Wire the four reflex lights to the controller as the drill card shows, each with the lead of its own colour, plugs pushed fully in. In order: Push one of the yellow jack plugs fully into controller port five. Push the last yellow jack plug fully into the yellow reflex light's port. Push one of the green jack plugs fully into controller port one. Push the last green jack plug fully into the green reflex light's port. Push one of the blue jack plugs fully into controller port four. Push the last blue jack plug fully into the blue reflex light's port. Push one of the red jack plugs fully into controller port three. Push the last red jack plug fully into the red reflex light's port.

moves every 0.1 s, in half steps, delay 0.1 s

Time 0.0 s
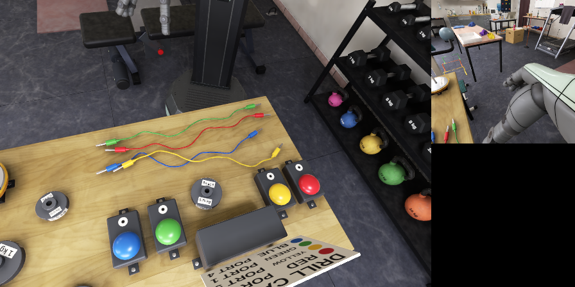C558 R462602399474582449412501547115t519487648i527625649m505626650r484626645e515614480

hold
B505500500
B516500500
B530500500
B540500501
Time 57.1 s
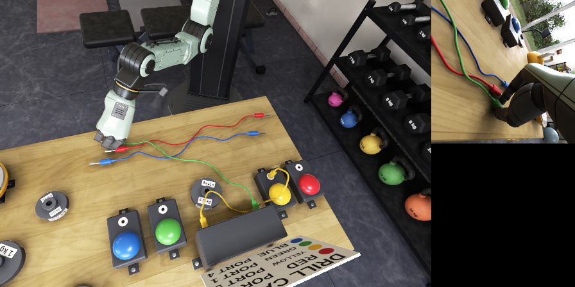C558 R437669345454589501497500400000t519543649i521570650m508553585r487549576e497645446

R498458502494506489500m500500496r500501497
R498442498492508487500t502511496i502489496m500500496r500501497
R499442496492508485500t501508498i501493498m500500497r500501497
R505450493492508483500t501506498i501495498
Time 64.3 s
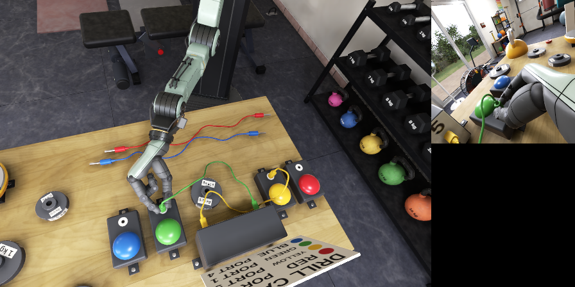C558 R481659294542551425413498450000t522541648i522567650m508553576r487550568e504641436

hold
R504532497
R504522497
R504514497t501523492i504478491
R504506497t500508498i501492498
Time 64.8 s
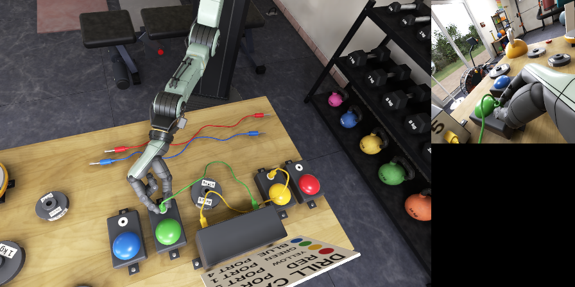C558 R481658294542552426413499450000t521541648i522567650m508554576r487552567e504641436

R504500497t501500500i500501500
R502500498t501499500
R500500502t501499500
R488496520502496502500t501499500i500500499
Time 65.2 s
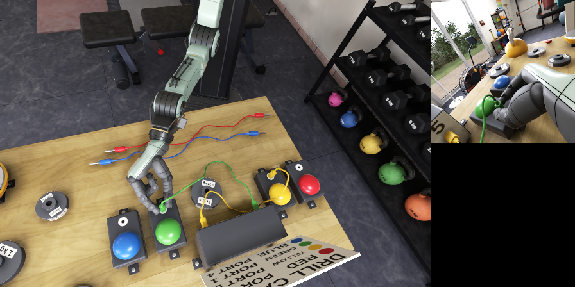C558 R481658294542553426413499450003t521539649i522570650m508554576r487552567e504641436

R477488539503490504500t501497500i500502500
R469480555503484508500t500496500i499503500
R470476562505480509500t499499500m500499506r500498505
R488474564505478509500t498497500i499506500m500499505r500496508
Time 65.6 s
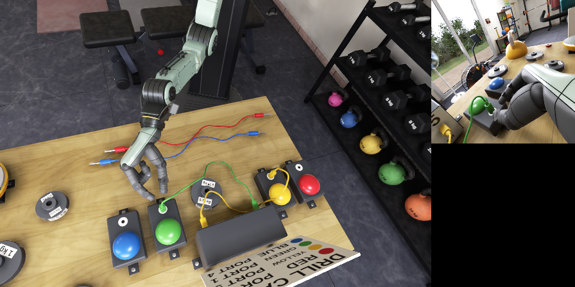C558 R476655303546557432418497443007t522536649i521572650m508554576r487552568e502643441

R508474561505474509500t498498500m500499509r500497508
R536472558506470511500m500500505r500499506
R560470557508468513500m500501505r500500504
R572472555508466515500m500500503r500500503
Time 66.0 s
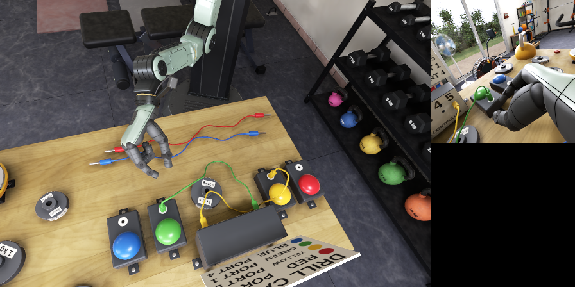C558 R480650317553563444431493427011t520535649i521577650m508552585r487549577e500646448

R578474554508464515500m500500503r500500502
R580480552508464513500m500500503
R578488552508464513500
R578498552508464515500
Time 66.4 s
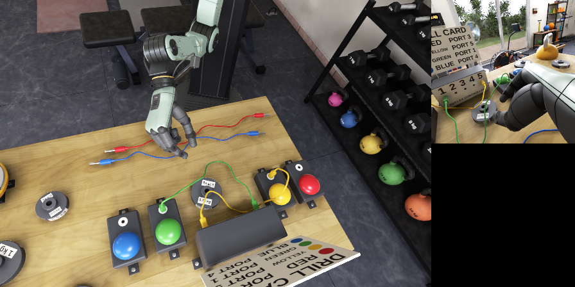C558 R499645332557574464456491411012t520534649i521578650m508553589r487549579e504648452

R580504552510464515500m500500501
R580514552510466513500
R580522552508466513500
R580530552508466513500
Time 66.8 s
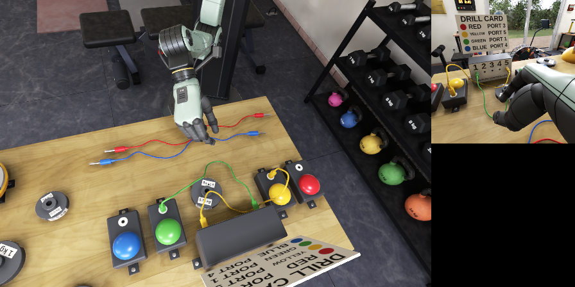C558 R514647343556581481478493403011t520534649i521578650m508553589r487549579e507649454

R580536552508466513500
R575538551508466513500
R569534545508470513500
R553526535507478509500
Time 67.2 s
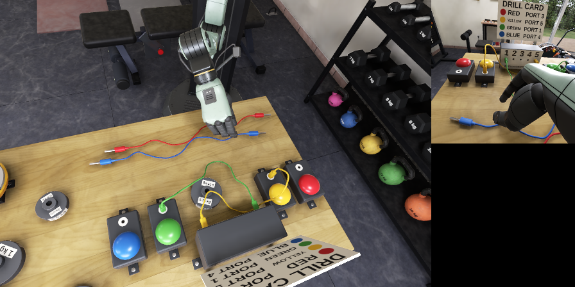C558 R531655355549587499503497400011t520534649i521578650m508553590r487549579e511651459

R538518525505484505500
R520508512
R504502503
hold
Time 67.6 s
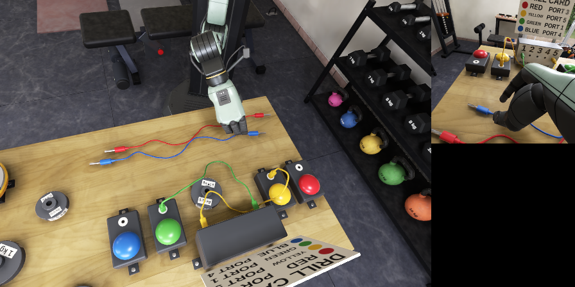C558 R538658360545589506513500401011t520534649i521578650m508553590r487549579e514652460

R500500500500498500500
hold
hold
R516510502
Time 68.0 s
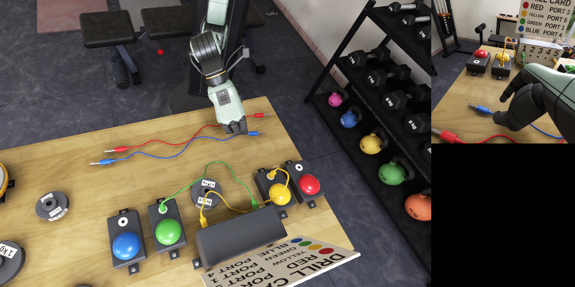C558 R538658360545589506514500401011t520534649i521578650m508553590r487549579e513651460

R535520503500502500500
R543524506
R539524507500502500500
R527526503
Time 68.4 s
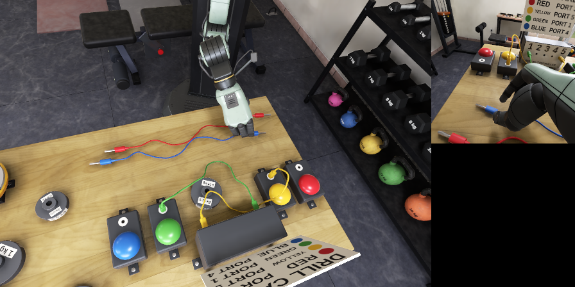C558 R546663361545589506513500401011t520534649i521578650m508553590r487549579e516652464

R512526500t500502500i500498500
R502526502t500505500i501495500
R500524500
R500514500t500504500i501495500
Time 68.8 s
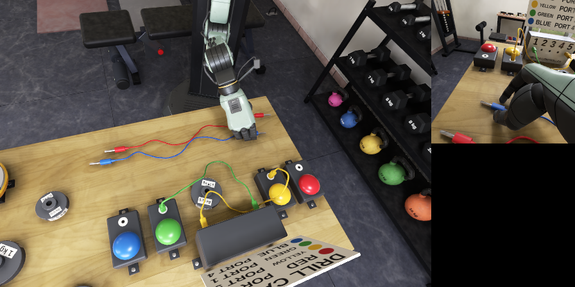C558 R548669361545589506512500401007t520537649i521575650m508553590r487549579e516653466

Rt499504500i500495500
Rt499504500i500495500
Rt498505500i500495500
R502508500t499504500i500500499
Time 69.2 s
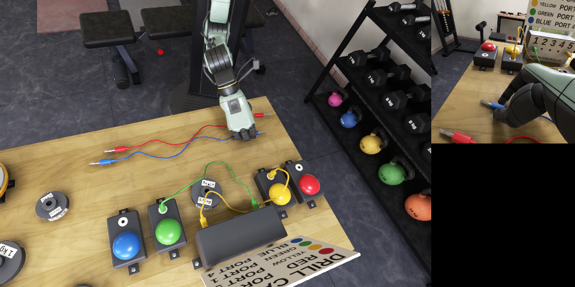C558 R547669361545589506512500401003t521539649i521569651m508553590r487549579e516653467

Rt499506498i501496498m500500499
Rt499510497i501492497m500500496r500500497
Rt500513496i502488497r500500496
Rm500500496
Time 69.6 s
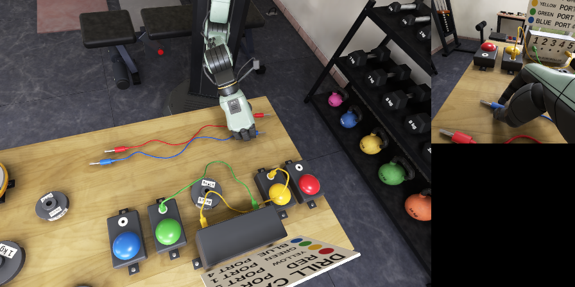C558 R547669361545589506512500401001t521540649i522568650m508553586r487549577e516653467

R500504500500502500500m500500496r500500497
R500486500498508500500m500500496r500500497
R500464500496514503500m500500496r500500497
R497452496496520503500t501509497i501493497m500500496r500501497
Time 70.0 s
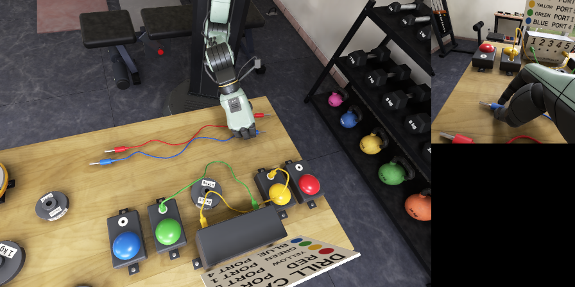C558 R547667361545589503508500400000t520541649i522568650m508553582r487549574e516653467

R493454493496522503500t501507498i501494498m500500496r500501497
R485462482496524503500t501508497i501493497m500500497r500501497
R480468470497528504500t501509497i501491497m500501497r500501497
R470480458495532505500t501511497i501490497
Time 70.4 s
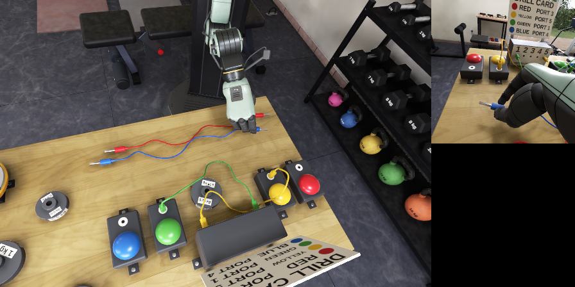C558 R545657358543590493490497401001t520541649i522568650m508553578r487550570e517653466

R463490448493534505500t501510498i501491498r500501498
R458494443493534505500t502511497i502490497r500501499
R458496441495536505500t502512497i502489496
R458498441495536507500
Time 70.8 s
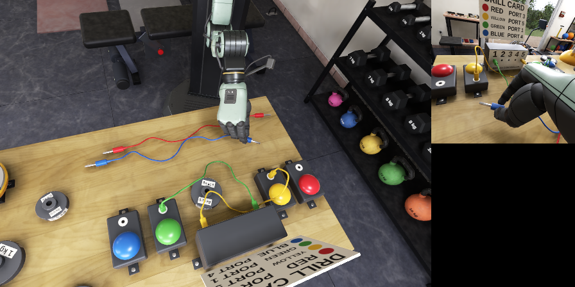C558 R535655344535591477462491408001t520541649i522568650m508554576r487551568e518651460

R458498441493536507500
R460496441493536505500
R460496441493536505500
R460496439493536507500
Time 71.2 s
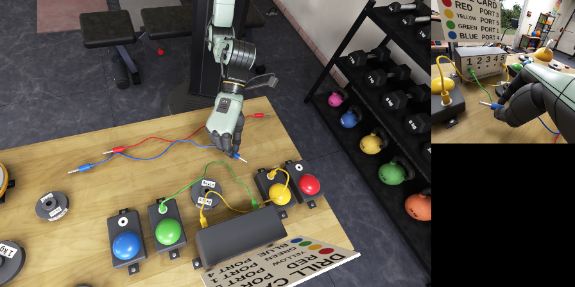C558 R525654330523591465439486422001t520541649i522568650m508554576r487551568e520649452

R460496439493536507500
R460496441493536505500
R460498441495536505500
R464500442495534507500
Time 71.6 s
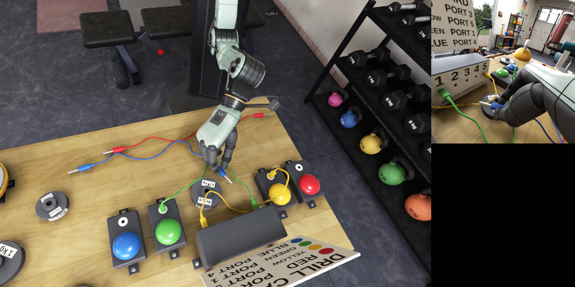C558 R517653318511590457423480440001t520541649i522568650m508554576r487551568e522645443

R473502445495530507500
R487506451495524505500
R498508456496518503500
R505510461498514502500t503512496
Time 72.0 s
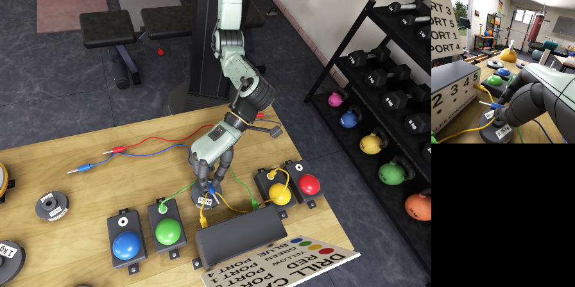C558 R512654305498588453412476459001t520541649i522568650m508554576r487551568e525637429

R506510467498512502500
R506508481
Rt502508498i501493498m500500499
Rt501505499i500496499m500500501
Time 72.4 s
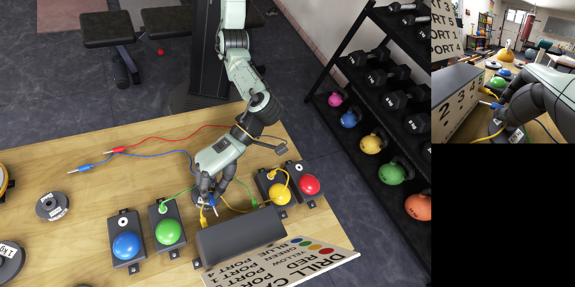C558 R513656300494588452410474464001t521541649i522568650m508554576r487551568e527634425

Rr500500502
Rm500499503r500499502
R500500498500502500500r500499502
R505500489498506498500
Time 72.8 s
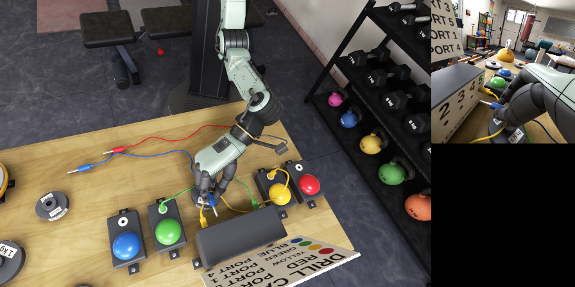C558 R512656300494588452410474464001t521541649i521569650m508553578r487551569e527634425

R510500481498508498500
R509500479498508500500
R507498479498506500500
R506500483
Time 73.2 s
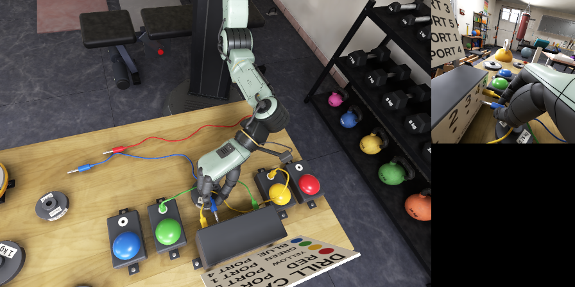C558 R514656296492587451408474470001t521541649i521569650m508553579r487550570e529630420

R506498485
R506500485
R506500485
R504500485
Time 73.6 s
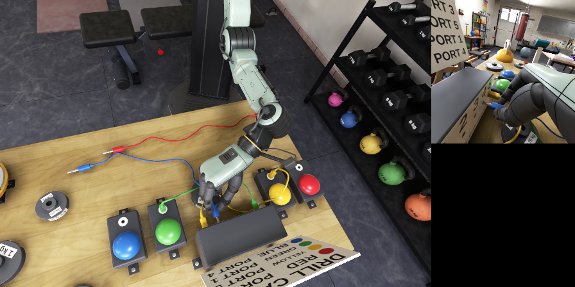C558 R515655292492587451408474471001t521541649i521569650m508553579r487550570e530627417

R504500485
Rt502506498i501493498
Rt502507498i501493498m500500499
R502502498t502508497i501492497m500501498r500501499
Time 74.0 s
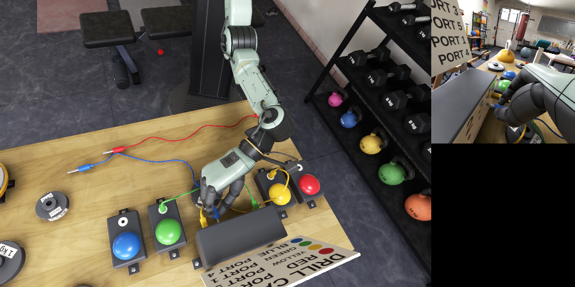C558 R516655291492587451408474470000t520542649i522568650m508553579r487550570e531625415

Rt502509497i501491497r500501498
Rt502507498i501493498
R500502500498500498500t500502500i500498500m500499501r500499500
Rt500499500i500501500r500499502
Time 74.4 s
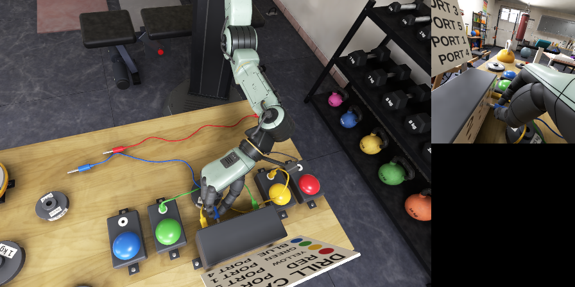C558 R516655291492586450408475471000t520542648i522568650m508554577r487551568e531625415

R499506504494496499500t500499500
R497508508490494497500t500499500i500501500r500500501
R493510511489494495500t500499500i500501500
R494512513489494495500t499504499i500495498m500500511r500498509
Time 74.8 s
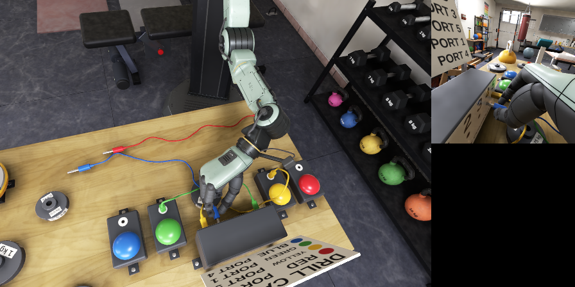C558 R516656291495584446408475469002t521540649i522570651m508553578r487550570e530628418

R494510513488494498500t501517495i503482494m500499508r500498507
R495506509490494497500t502528490i505472488m500500503r500500502
R499504504494496499500t502531488i506469486m500500496r500500497
hold
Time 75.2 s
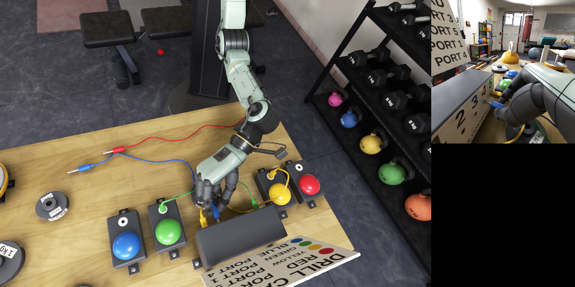C558 R515657293500579439409474467000t521542648i522569650m508552585r487549575e527634425

Ri505469485m500500496r500500497
Rm500500496r500501497
R500500500r500501497
R502498498m500500497r500501497
